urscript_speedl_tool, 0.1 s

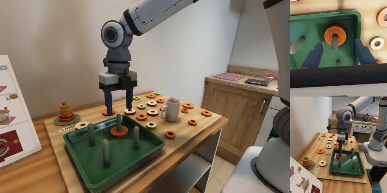R -77 200 419, 0 100 -1, 75 0 66, 63. Base. Camera 306, 1 34 94, 100 -4 0

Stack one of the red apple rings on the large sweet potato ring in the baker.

speedl(in_tool([0.130, 0.151, -0.014, 0.00, 0.00, 0.00]), a=5)
rq_move(109)
set_base([0.000, 0.000, 0.00])
